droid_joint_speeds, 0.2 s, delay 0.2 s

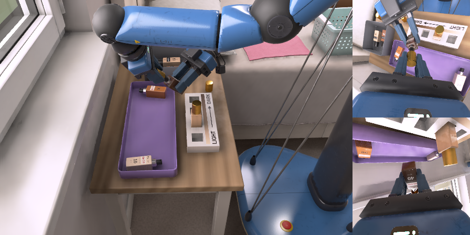R joints -22 -11 92 26 -26 -30, 489 -8 117, 70 48 -53, -57 82 1, 29. L joints -10 32 59 30 -106 17, 539 28 179, -34 -42 -84, -12 90 -41, 25. Torso joints 740. Base. Camera 486 694 626, 1 -74 -67, -100 1 -2

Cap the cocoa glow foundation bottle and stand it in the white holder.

[0.00, 0.00, 0.00, 0.00, 0.00, 0.00, 0.99, -0.07, -0.12, 0.01, 0.00, 0.13, 0.00, 1.00, 0.000, 0.000, 0.000, 0.00]
